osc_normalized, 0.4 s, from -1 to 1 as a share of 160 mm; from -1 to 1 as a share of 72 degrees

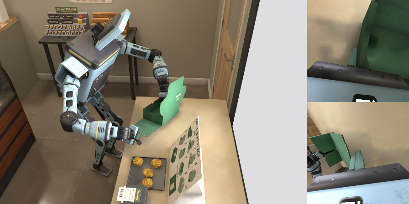R 543 -300 58, 11 69 -71, -10 -71 -70, 0. L 582 94 20, 32 -24 -92, -14 -97 20, 9. Base. Camera 1144 -1343 1259, -34 71 -61, 91 41 -2

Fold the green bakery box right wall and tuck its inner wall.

[0.006, 0.065, 0.070, 0.000, 0.000, 0.000, 0.99, -0.002, -0.013, -0.005, 0.116, -0.018, 0.001, 0.92, 0.000, 0.000, 0.000]
